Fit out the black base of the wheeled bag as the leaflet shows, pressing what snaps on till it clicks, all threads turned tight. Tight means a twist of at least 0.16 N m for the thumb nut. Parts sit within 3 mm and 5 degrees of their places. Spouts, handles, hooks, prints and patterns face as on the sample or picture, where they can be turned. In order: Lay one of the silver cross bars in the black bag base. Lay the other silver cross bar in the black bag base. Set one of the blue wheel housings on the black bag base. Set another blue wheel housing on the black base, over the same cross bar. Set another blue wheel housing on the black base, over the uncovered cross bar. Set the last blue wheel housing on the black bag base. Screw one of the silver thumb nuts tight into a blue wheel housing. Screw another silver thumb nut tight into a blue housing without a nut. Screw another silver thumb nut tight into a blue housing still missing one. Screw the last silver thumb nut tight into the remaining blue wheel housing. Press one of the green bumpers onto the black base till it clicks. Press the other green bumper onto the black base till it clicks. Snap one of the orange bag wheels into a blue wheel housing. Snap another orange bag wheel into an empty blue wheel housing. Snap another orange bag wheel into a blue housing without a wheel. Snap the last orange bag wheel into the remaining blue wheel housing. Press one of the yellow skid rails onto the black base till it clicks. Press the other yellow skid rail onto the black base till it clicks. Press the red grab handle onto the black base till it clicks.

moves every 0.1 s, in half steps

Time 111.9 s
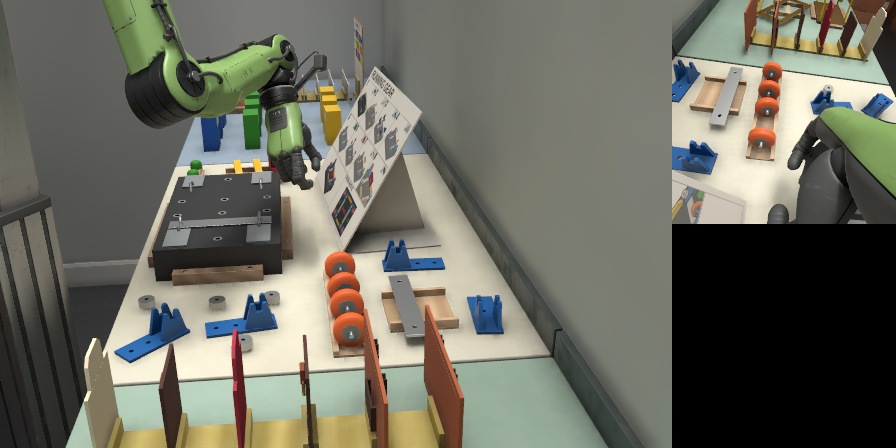C523 R493610547539591513481522404024t517520607i517573608m506544574r490540566e445559502

hold
hold
hold
hold
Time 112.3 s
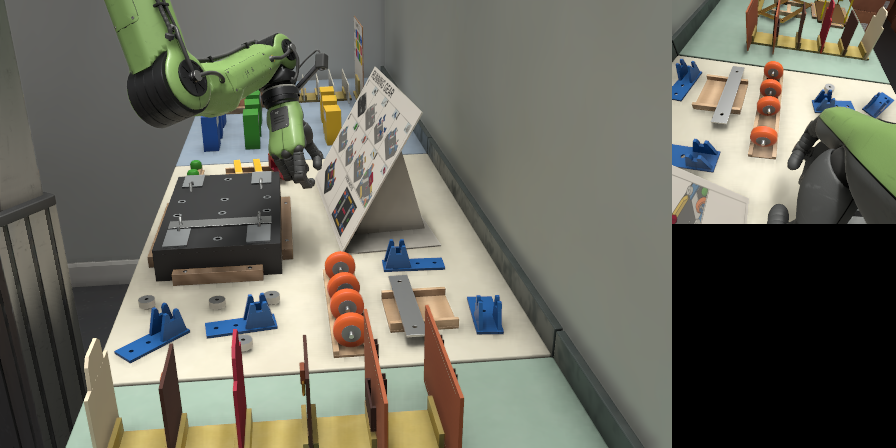C523 R493610547539591513481522404024t517520607i517573608m506544574r490540566e445559503

hold
hold
hold
hold
